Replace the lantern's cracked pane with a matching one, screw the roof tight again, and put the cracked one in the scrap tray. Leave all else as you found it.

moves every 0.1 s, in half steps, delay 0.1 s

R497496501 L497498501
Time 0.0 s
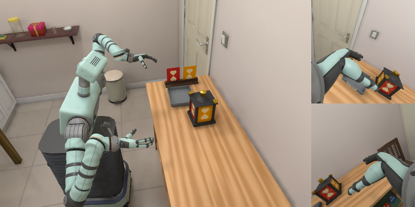C539 R476683419560526575578499438081t513490603i518589604m503590605e398733374 L483673558573540445440499420081t513510603i518411604m503411605e393657622

R497494501 L497494501
R496486500e488484496 L495486502e495484497
R495476502e479468494 L493476501e488468492
R493468501499500497500e476460495 L492468503499500497500e486454488
R494464499e477454497 L494464504e485444486
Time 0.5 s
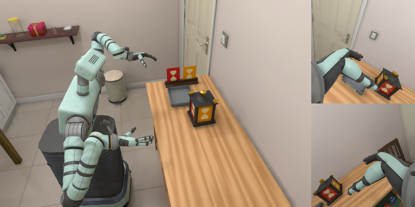C539 R476680419560526575578499438081t513490603i518589604m503590605e396729373 L483669558573539444440499420081t513510603i518411604m503411605e392653622

R496458500e478444496 L495456502e484434483
R497452501e480438495 L497452501e482432482
R497446501e486434493 L497446501e484434483
R499448502e487438496 L496448503e486436484
R499456502e483446498 L496458503e487436485
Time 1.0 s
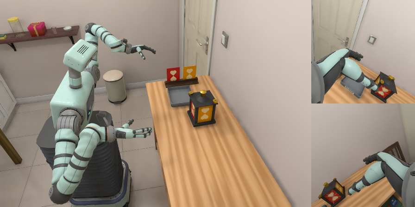C539 R475667419560526575578498438081t513490603i518589604m503590605e390713371 L482656558574539444440500420081t513510603i518411604m503411605e386636618

R497456501e483446498 L499458502e490436484
R498456499e486446497 L497456501e492440485
R498456499e487448498 L497456501e491442487
R497456501e487448498 L499456502e492444485
R499458502e489450499 L499458502e493448488
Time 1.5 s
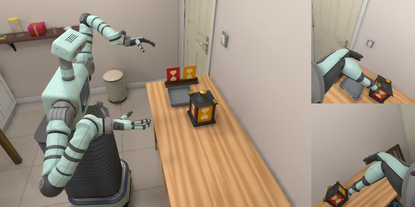C539 R475655419560526575578499438081t513490603i518589604m503590605e387698371 L482644558574539444440500420081t513510603i518411604m503411605e383619613

R499460502e489454499 L496462503e495450488
R497462501e489454499 L496462503e496450489
R497458501e489450499 L499458502e496450489
R499458502e492450498 L499458502e496450489
R499460502e492452498 L497460501e497452492
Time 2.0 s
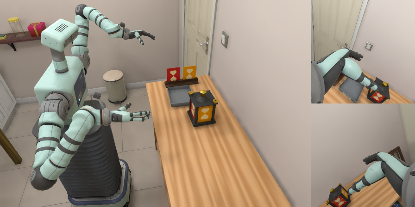C539 R475644419560526575578499438081t513490603i518589604m503590605e384684370 L482634558574539444440500420081t513510603i518411604m503411605e381605610

R497456501e492450498 L497458501e497452492
R497458501e492452498 L499460502e497452492
R499458502e492450498 L499458502e497452492
R499458502e492448498 L498456504e497452492
R497456501e492450498 L498456504e497452492
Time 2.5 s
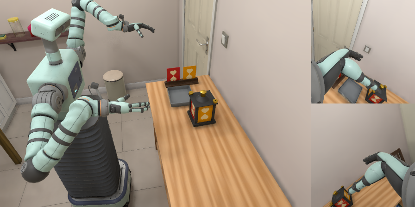C539 R476633419560526575578499438081t513490603i518589604m503590605e382670370 L482622558574539444440500420081t513510603i518411604m503411605e380592608

R497458501e494450499 L497458501e499454493
R499458502e494450499 L497460501e498456495
R499460502e494452499 L499460502e500456496
R499458502e494452499 L499460502e500456496
R499456502e496450498 L499456502e498456495
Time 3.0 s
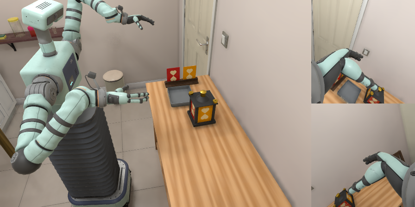C539 R476622419560526575578499438081t513490603i518589604m503590605e380656369 L483612558574539444440500420081t513510603i518411604m503411605e380579606

R497458501e495450497 L499458502e499458497
R497460501e494452499 L497462501e501460498
R499460502e496452498 L496462503501500503500e501458498
R499462502e494452499 L498462504e501458498
R497468501499500502500e492458498 L499468502500500500500e505460498
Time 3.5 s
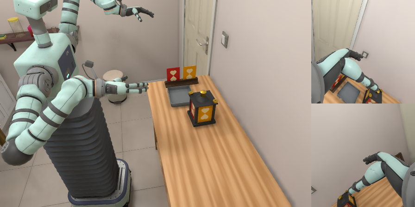C539 R476611419560526575578499438081t513490603i518589604m503590605e378643369 L483601558573540445440499420081t513510603i518411604m503411605e380567605

R497476501e494466499 L499478502e504470500
R499484502e494476499 L499486502e502484501
Re496488498
hold
hold
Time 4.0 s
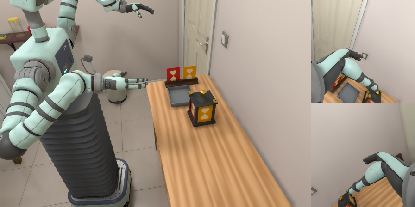C539 R476608419560527575578499438081t513490603i518589604m503590605e376635369 L483597558573540445440499420081t513510603i518411604m503411605e381560605

hold
B505496494
B513490482
B522482470
R514504489502500501500 B531475460
B538469451
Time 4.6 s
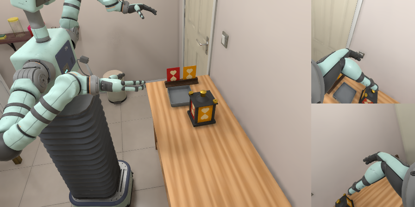C539 R475606411564527572575498434081t513490603i518589604m503590605e375635364 L489597550571539441436499423081t513510603i518411604m503411605e391560600

B543464443
B546461437
R495496497 B548459435
B548459435
B546460437
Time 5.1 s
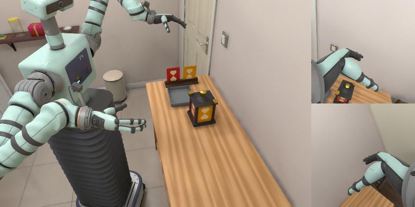C539 R478608365578527556559499419081t513490603i518589604m503590605e367635344 L522598497555540427421499439081t513510603i518411604m503411605e435560570

B543463442
B539468448
B532474457
B524480467
B516487479
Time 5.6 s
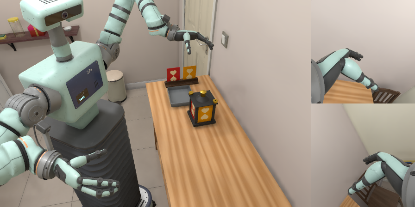C539 R467608323588526539540500408081t513490603i518589604m503590605e355635327 L538597442539540417410499457081t513510603i518411604m503411605e469560534

B507495491
hold
hold
hold
hold
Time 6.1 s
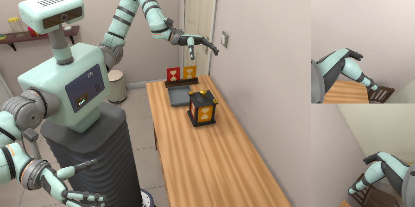C539 R464607318590526535537499407081t513490603i518589604m503590605e352635324 L539597435536539415408499461081t513510603i518411604m503411605e475561527

hold
hold
hold
hold
hold
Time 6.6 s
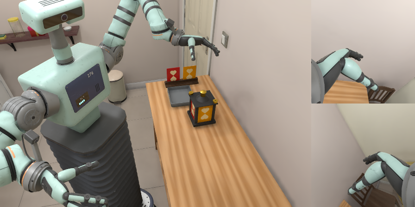C539 R464608316590526535537499407081t513490603i518589604m503590605e353635324 L540597433536540415408499461081t513510603i518411604m503411605e475560526

hold
hold
Li501500500
Li502500500m501500500
Lm502500500
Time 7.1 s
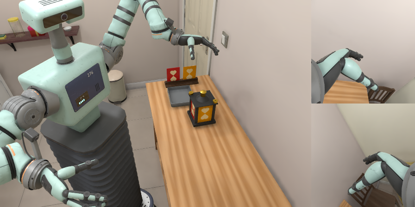C539 R464608317590526535537499407081t513490603i518589604m503590605e353635324 L540597434536539415408499461081t513510603i518411604m503411605e475560526

hold
hold
hold
hold
hold
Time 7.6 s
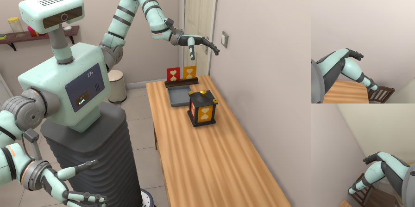C539 R464608317590526535537499407081t513490603i518589604m503590605e353635324 L540597434536540415408499461081t513510603i520411604m505411605e475560526

L498500504498500504500
L497502505491500509500
L495506511482500518500
L492512516474502530500
L487514518463502540500e512534544
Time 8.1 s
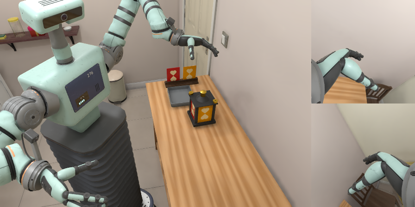C539 R464608317590526535537499407081t513490603i518589604m503590605e353635324 L539598435533536413408490461081t513510603i520411604m505411605e476562529

L482514518450502551500e512544553
L478510518441504560500e515560561
L474502521431506566500e514576567
L471490522422508573500
L471476526412508579500
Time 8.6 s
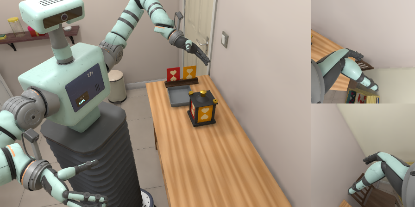C539 R464608317590526535537499407081t513490603i518589604m503590605e353635324 L534601439519501402429432485081t513510603i520411604m505411605e480577545

L475462537402508585500
L483450552392510587500
L496444572385510588500e487642549
L511448595380512590500e477650533
L525460617373512589500e465658521
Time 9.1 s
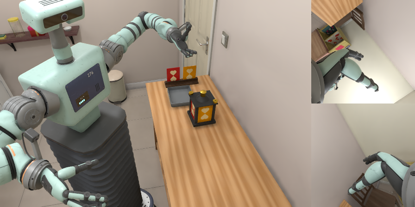C539 R464608317590526535537499407081t513490603i518589604m503590605e353635324 L530588452540436434498427569081t513510603i520411604m505411605e479611561

L536482634372510588500e459658502
L545512643370510587500e453656483
L549550645370510583500e445652466
L543582638372508577500e439640452
L537614623376504575500
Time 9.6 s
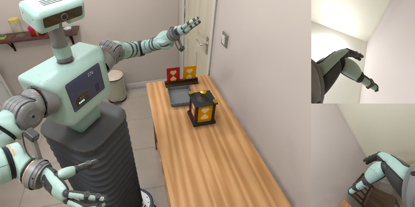C539 R464607318590526535537499407081t513490603i518589604m503590605e353635324 L542589491591458505520552583081t513510603i520411604m505411605e467652560

L530646611383494574500
L524680601399480577500
L510712588423470583500e427574431
L488720565448470586500e432556435
L466704537465478583500e443540443
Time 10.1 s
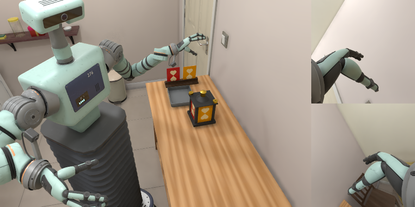C539 R464607317590526535537499407081t513490603i518589604m503590605e353635324 L549637522588543518457590497081t513510603i520411604m505411605e447681542

L454674515478486576500e457530452
L451640500486494564500e469522458
L453608492488500552500e475516465
L461578489491502540500e483510476
L473548491496502527500e490506484
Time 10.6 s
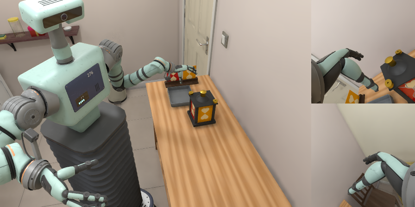C539 R464608317590526535537499407081t513490603i518589604m503590605e353635324 L536683525541590511413543474081t513510603i520411604m505411605e434689529

L486522497497500514500
L496506500
hold
hold
L501496503
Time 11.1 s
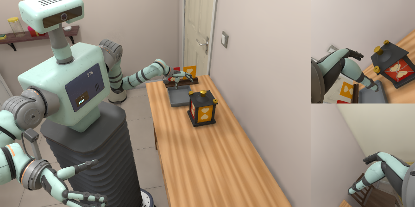C539 R464608317590526535537499407081t513490603i518589604m503590605e353635324 L532691523529595509408531474081t513510603i520411604m505411605e433690527

hold
L503496504500510500500t500496501i500507501m500504500
L507496504500532500500t500491501i500513501m500510500
L511500505502552501500t500489501i500514501m500512500
L513506509504568502500t500487500i500511500m500512500
L513510509504578504500t500488500i500509500m500512500e509408614
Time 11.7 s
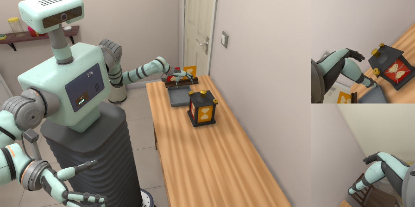C539 R464608317590526535537499407081t513490603i518589604m503590605e353635324 L533691524530595503405530495068t513502605i520423606m505419605e432684538

L514510507506580505500t500491500i500504500m500505500e526404600
L514510507509578504500i500503500m500505500e543408579
L515510505511578505500t500493500i500503500e559428552
L514508503512578508500t499500500i500501500m500501500e572452527
L514506503512578508500t500494499i500503499m500503499
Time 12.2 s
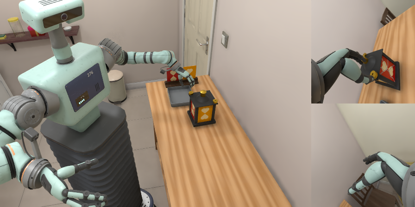C539 R464607318590526535537499407081t513490603i518589604m503590605e353635324 L536694525523597491426523564046t513489605i520432606m505430605e441660562

L514506503513578506500t500501500i501500500m500501500
L513508502514578507500i500499500m500501500
L513508502514578507500
L513508502514576507500
L513508502514576507500
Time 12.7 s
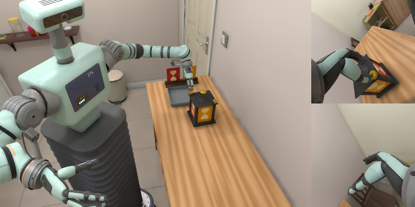C539 R464607318590526535536499407081t513490603i518589604m503590605e353635324 L540698526509599492490509599043t513488605i520432605m505432605e465652561

L511510501512578508500
L509512500510572507500
L506510501507554504500
L502506501504536500500
L499504502504524500500
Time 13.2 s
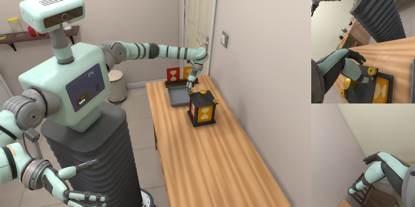C539 R465608317590527535536499407081t513490603i518589604m503590605e353635324 L543701527500600498553501585044t513489605i520432605m505432605e487648550

L497502501504514502500
L497498501500506500500
hold
L498498499
hold
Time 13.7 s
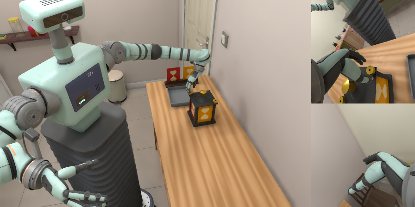C539 R464608317590526535537499407081t513490603i518589604m503590605e353635324 L543702527500600500564500577044t513489605i520432605m505432605e490648548

L498500499
L497508501
L496514500
L496518498
L497518501
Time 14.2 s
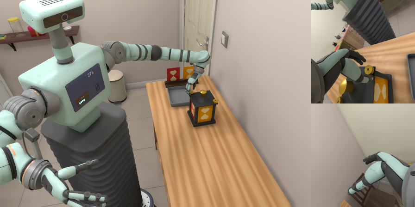C539 R464608317590526535537499407081t513490603i518589604m503590605e353635324 L543705526500600500563500577044t513489605i520432605m505432605e490649547

L497514501
L498508499
L500504500
hold
L498498499
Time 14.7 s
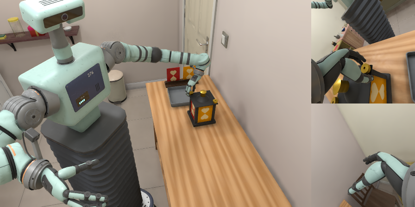C539 R464608317590526535537499407081t513490603i518589604m503590605e353635324 L543709527500600500563500577044t513489605i520432605m505432605e490652546

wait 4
L497496501
L497494501
L497494501
hold
hold
Lt500496500i500504500m500504500
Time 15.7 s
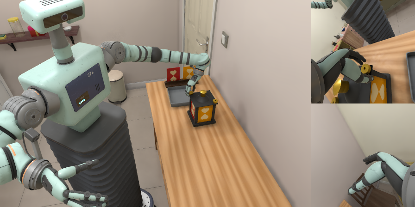C539 R464608317590526535537499407081t513490603i518589604m503590605e353635324 L543709527500600500563500577044t513489605i520432605m505432605e490652546

Lt500490500i500510500m500510500
Lt500488500i500512500m500512500
Lt500496500i500502500m500501500
Li500501500m500501500
Lt500499500i500502500m500502500
Lt501491498i500507499m500506499
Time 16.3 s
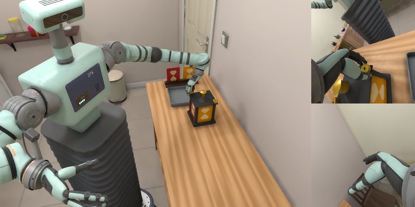C539 R464608317590526535537499407081t513490603i518589604m503590605e353635324 L543709527500600500563500577027t513480605i520440606m505440605e490652546

Lt501484496i499509498m500508498
Lt501483495i499509498m500509497
hold
L498496499500484500500t501483495i499509498m499510497
L498496499502446501500
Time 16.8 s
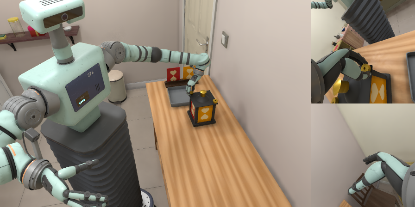C539 R464608317590526535537499407081t513490603i518589604m503590605e353635324 L543709526500600500562500578021t513477604i520445605m506443605e490652546

L497496501502416501500e439514541
L497496501501404498500t501485495i499507497m500508497
L497496501501402498500t501487496i499506498m500507497
L497496501500402500500t501488497m500506498
L500498500498404499500t502487496m500507497
